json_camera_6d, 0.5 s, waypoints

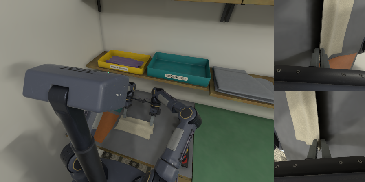R 103 228 997, -17 97 15, 28 -10 96, 10. L -87 186 1047, -17 97 16, -27 11 -96, 3. Base. Camera 819, 1 -78 -62
{"right": {"position": [0.103, 0.228, 0.997], "rotation": [-0.946, -0.207, 0.250, 0.276, -0.103, 0.956], "gripper": 0.010}, "left": {"position": [-0.087, 0.186, 1.047], "rotation": [0.947, 0.207, -0.246, -0.272, 0.109, -0.956], "gripper": 0.003}, "base": [0.000, 0.000, 0.000]}

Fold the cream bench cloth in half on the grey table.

{"right": {"position": [0.110, 0.214, 1.013], "rotation": [-0.944, -0.210, 0.254, 0.275, -0.078, 0.958], "gripper": 0.005}, "left": {"position": [-0.079, 0.172, 1.063], "rotation": [0.945, 0.212, -0.250, -0.271, 0.075, -0.960], "gripper": 0.005}, "base": [0.000, 0.000, 0.000]}
